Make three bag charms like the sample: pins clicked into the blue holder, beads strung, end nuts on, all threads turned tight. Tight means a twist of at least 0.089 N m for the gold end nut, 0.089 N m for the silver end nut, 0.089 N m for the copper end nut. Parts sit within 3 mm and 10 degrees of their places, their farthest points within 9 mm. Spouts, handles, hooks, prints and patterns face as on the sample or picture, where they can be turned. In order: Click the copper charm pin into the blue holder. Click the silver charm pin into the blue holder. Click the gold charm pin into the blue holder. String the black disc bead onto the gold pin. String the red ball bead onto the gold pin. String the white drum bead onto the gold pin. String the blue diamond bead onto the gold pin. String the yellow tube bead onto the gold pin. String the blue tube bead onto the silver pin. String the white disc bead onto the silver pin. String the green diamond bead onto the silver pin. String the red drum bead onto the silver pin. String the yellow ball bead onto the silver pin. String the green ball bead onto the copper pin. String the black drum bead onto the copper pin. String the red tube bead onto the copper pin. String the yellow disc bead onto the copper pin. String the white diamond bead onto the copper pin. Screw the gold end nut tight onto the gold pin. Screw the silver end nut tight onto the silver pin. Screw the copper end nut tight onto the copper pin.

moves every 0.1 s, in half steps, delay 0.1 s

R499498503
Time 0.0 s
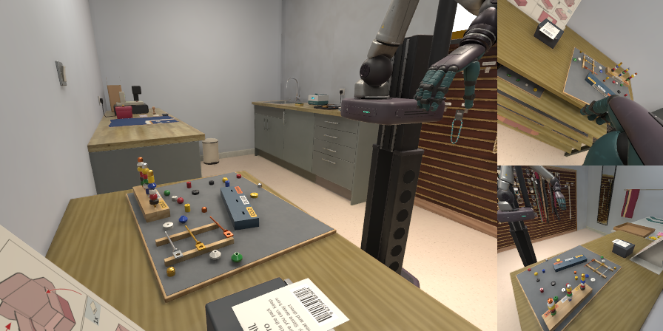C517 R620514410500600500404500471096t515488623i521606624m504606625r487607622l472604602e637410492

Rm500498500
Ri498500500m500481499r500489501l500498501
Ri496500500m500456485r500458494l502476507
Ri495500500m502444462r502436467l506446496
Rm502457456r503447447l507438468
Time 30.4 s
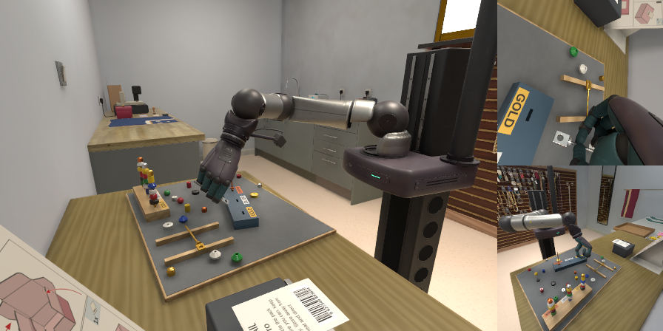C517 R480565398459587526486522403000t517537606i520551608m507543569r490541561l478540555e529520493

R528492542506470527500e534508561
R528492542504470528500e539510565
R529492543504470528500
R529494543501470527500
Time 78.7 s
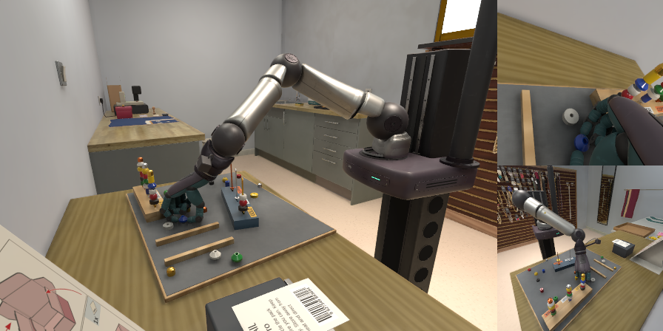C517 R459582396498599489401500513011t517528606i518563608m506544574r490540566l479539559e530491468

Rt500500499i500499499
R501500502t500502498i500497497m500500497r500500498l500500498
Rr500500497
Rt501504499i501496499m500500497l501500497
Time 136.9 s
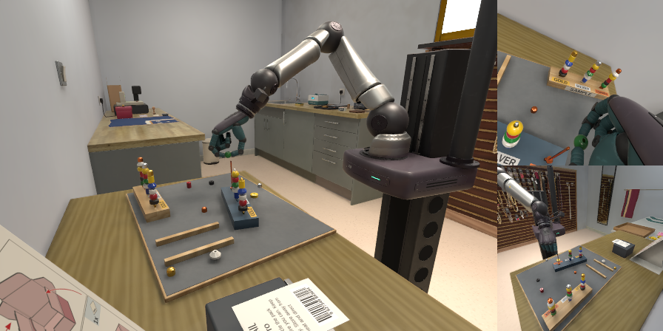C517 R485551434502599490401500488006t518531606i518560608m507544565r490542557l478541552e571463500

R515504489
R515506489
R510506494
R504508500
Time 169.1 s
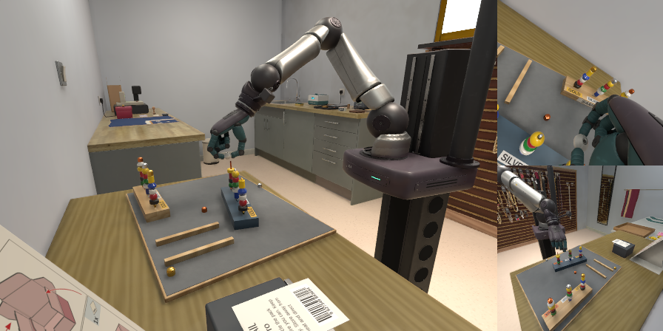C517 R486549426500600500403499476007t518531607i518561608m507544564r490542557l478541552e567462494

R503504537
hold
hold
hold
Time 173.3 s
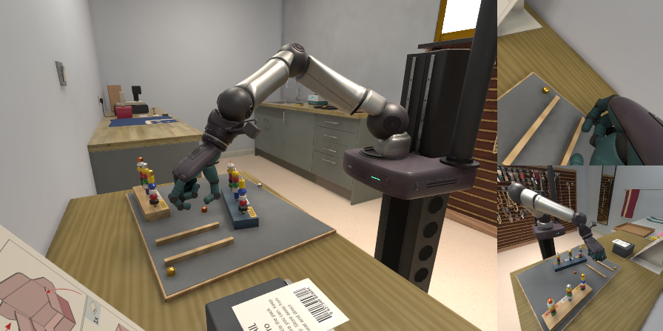C517 R472564377500600500419500441017t517524606i517570607m506543574r490541565l479539559e534485470

R473546391500478500500e458584413
R476542399500480500500e468580415
R480536419498484501500e478568428
R486530442499488503500e486554446
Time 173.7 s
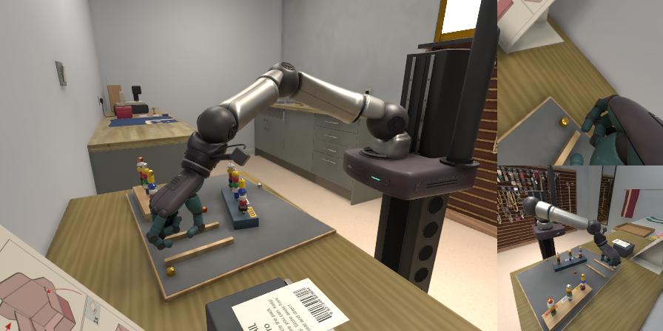C517 R467572357501600500428501431017t517524606i517570607m506543574r490540566l479539559e526500454

R492518470499492503500e492532470
R498508488
hold
hold
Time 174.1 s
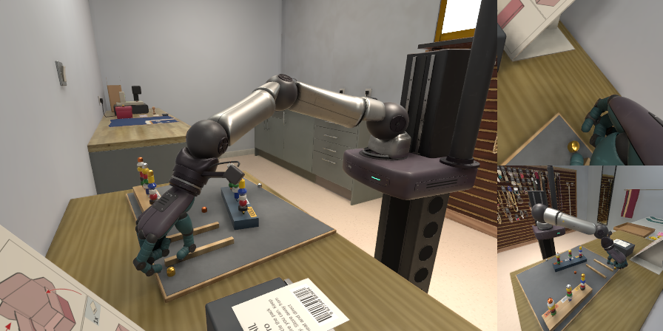C517 R465577349500600500432500427017t517524606i517570607m506543574r490540566l479539559e524507447

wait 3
R500496504
hold
hold
R502498503
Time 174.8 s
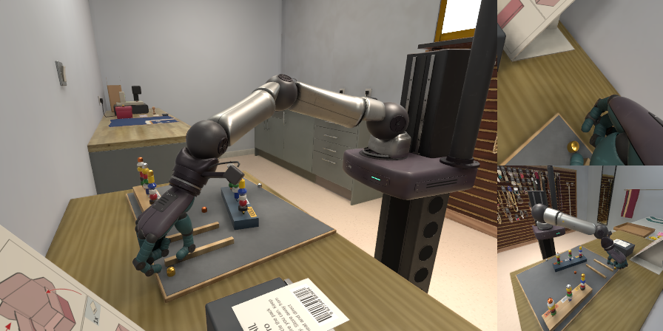C517 R465577349500600500432500427017t517524606i517570607m506543574r490540566l479539559e524506448

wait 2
R501514502t501505500i500495500
R501528502
R501530502
R501520502i500495500
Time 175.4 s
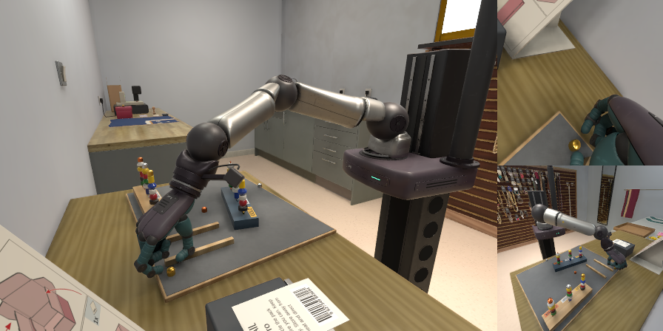C517 R465579350500600500432500427012t517527606i517566608m506543574r490540566l479539559e524507448

R501508502t500501500
Rt500502500i501495500
Rt500503500i501495500
Rt500503500i501495500
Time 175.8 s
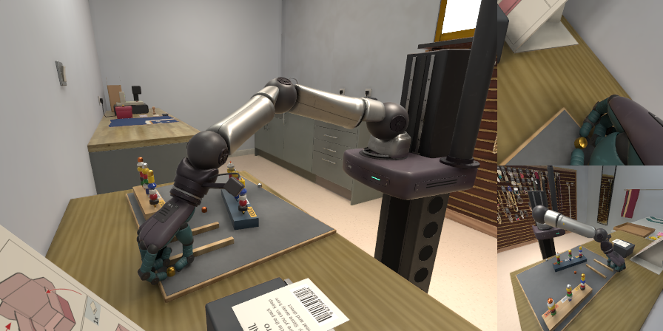C517 R464582350500600500432500427008t517529606i518562608m506543574r490540566l479539559e523509447

Rt500503500i500495500
Rt500500499i500499500
Rt500501499i500498499m500500499r500500499
Rt501503498i501497498m500500497r500500497l501500497
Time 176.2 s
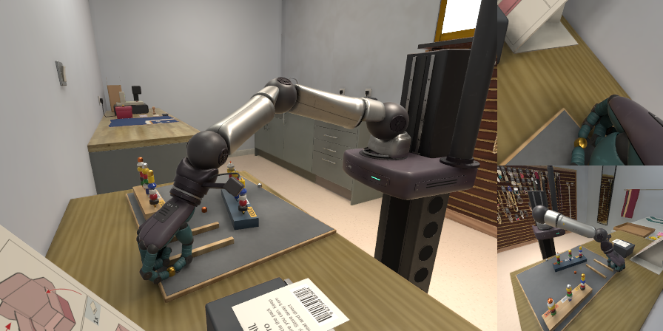C517 R464582349500600500432500427004t517532607i518558608m506543574r490540566l479539559e523508447

hold
R502496503t500504499i500496498m500500497r500500497
R503480505500498500500i501495498m500500497r500500497l501500498
R505462509500492500500m500500497l500500498
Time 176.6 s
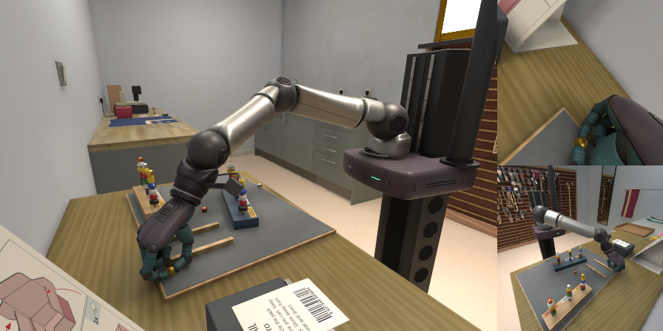C517 R464582350500600500432500427002t518533606i519558608m506543571r490540563l479539557e523508447

R512454518500478500500i501495498m500500497r500500497l500500498
R521460529500466500500
R527468540500458500500m500500497r500501498l500501498e492524564
R529472543499454498500e494526563
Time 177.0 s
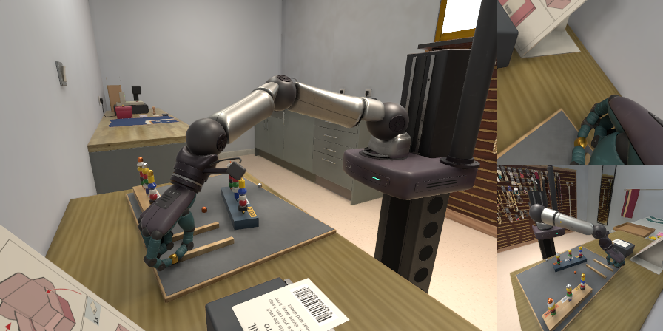C517 R466576352500600500440500420002t518533606i519558608m506543567r490540560l479539554e523507452

R530472545499454498500e494530558
R529472543499454498500m500501499r500501498l500501499
R531472542500454500500
R531472542500454500500
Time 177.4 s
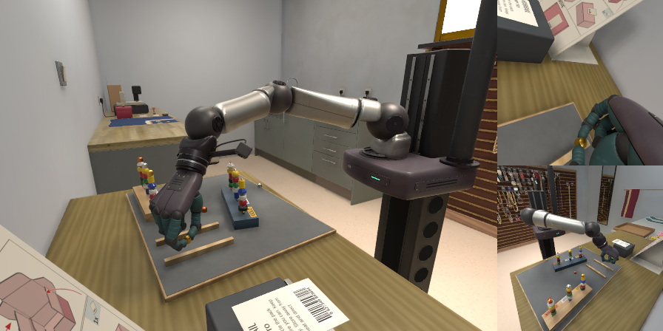C517 R471571359500600500464500407002t518533606i518558608m506543565r490541559l478540553e522511463

R531474542500454500500
R529474543500454500500
R531472542499454498500e499524523
R529472543499454498500
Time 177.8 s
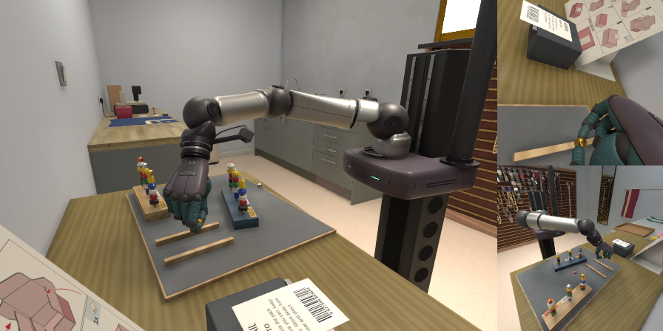C517 R476566367500600500491500400003t518533606i518558608m506544564r490542557l478541552e523514469

R531474542500454500500
R529474543500454500500
R531474542500454500500
R531474542500454500500
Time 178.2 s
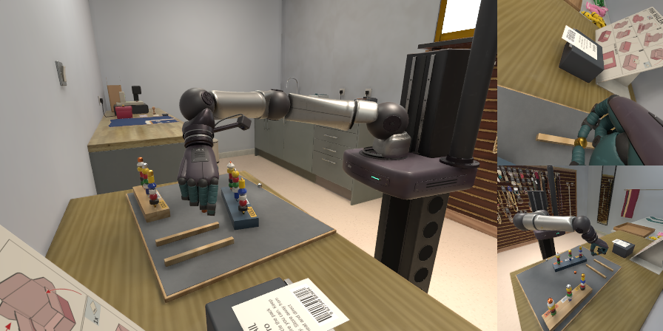C517 R481562374500600500519500402003t518533606i518558608m506544564r490542557l478541552e523517473

R532474544502454499500e498508501
R532474544502454499500e501504502
R531474542502454499500e502500499
R531474542500454500500e499500498
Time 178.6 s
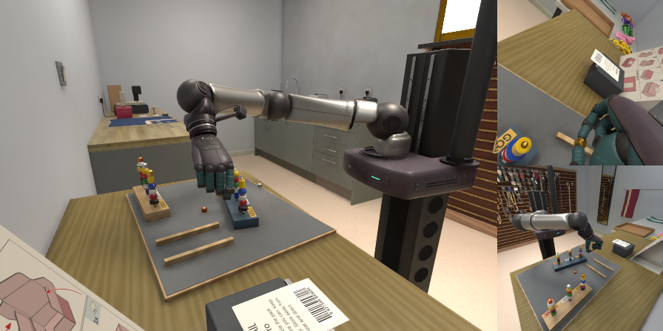C517 R486557381500600500546500411003t518533606i518558608m506544564r490542557l478541552e523517474

R531472542500454500500
R531474542500456500500
R530480541502458499500
R527484535502462499500
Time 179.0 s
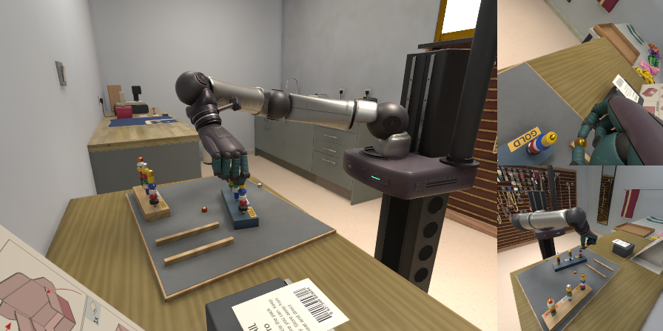C517 R491553389499600499569500427003t518533606i518558608m506544564r490542557l478541552e523517475

R518490524502474499500
R510494513
R505498504500496500500
hold
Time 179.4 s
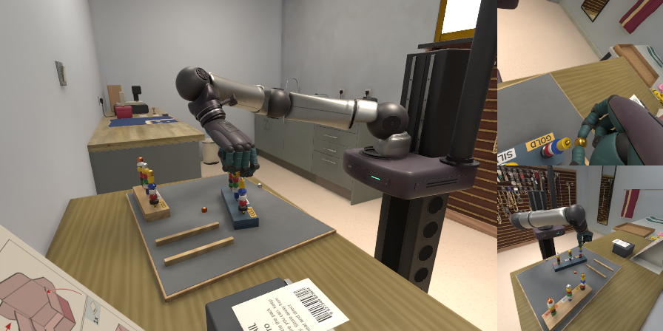C517 R495551393500600500580500440003t518533606i518558608m506544564r490542557l478541552e523516475

hold
R501498502
hold
R502498503
R506500506
R509502511
R509504511
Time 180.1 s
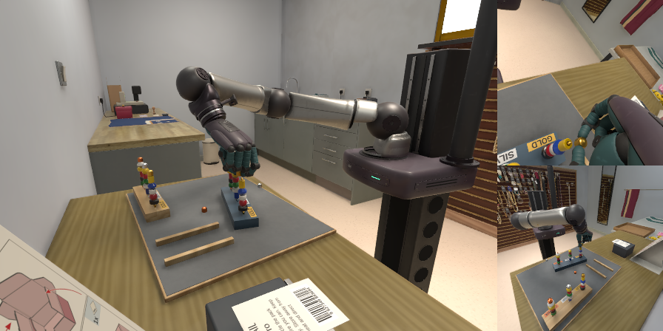C517 R495551394500600500581500441003t518533606i518558608m506544564r490542557l478541552e523516476

R506506510
R506506506
R505508504
R504508503
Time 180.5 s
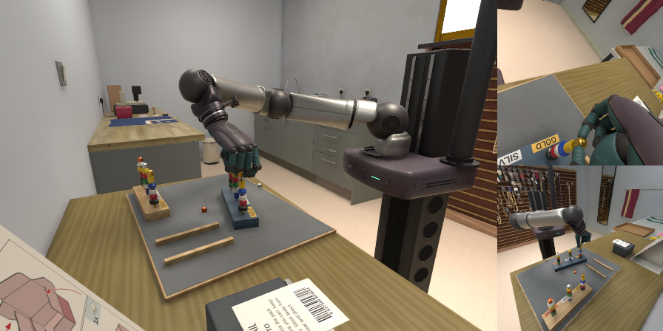C517 R496552395500600500580500441003t518533606i518558608m506544564r490542557l478541552e524516478

R503508501
R503506501
R503504501
R503504501
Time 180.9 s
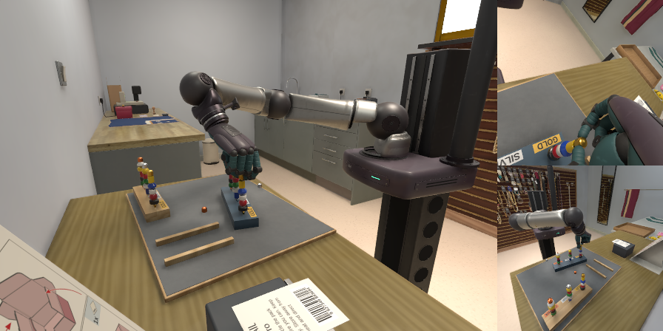C517 R496554395500600500580500441003t518533606i518558608m506544564r490542557l478541552e524517478

hold
hold
R503500501500544500500e513504543
R501502502500590500500
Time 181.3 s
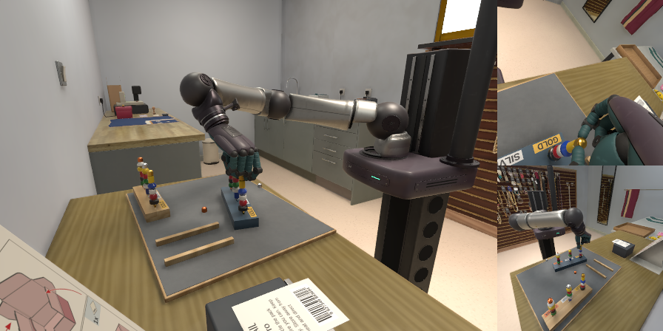C517 R496554395500600500580500440003t518533607i519558608m506544564r490542557l478541552e524517478

R500500504500624500500e549474617
R500498504500632500500
R500498504497632499500e567420591
R502498503497630499500e572390563
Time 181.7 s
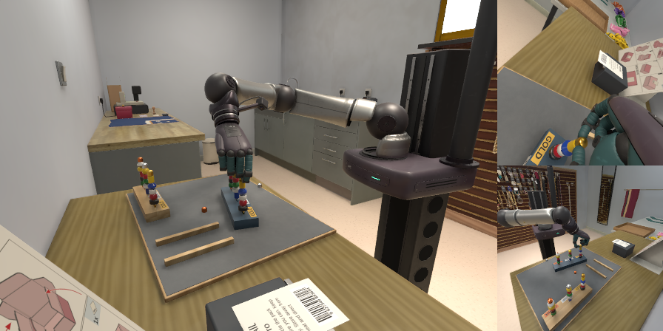C517 R496555396500600501522501402003t517533606i519558608m506544564r490542557l478541552e531513494

R502498503498624501500
R504498503498616501500e576340485
R503500501498610501500
R503500501498606501500e579334408
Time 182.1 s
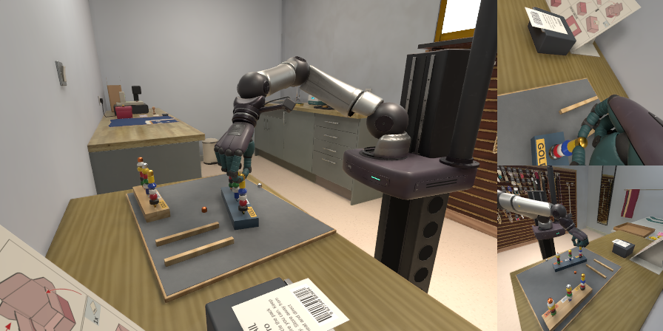C517 R496555396501600501450501413003t517533606i519558608m506544564r490542557l478541552e543491500

R504500503500604500500
R504500503501606502500
R502498503499612503500e560404354
R501496502499620503500
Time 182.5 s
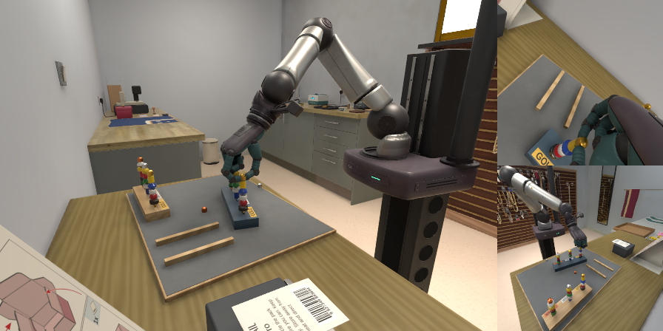C517 R496555396501600501409502459002t517533606i519557607m506544564r490542557l478541552e556464482

R501496502499628503500
R503498501501632502500e471510395
R504498503501634502500
R505498502502634499500e444546408
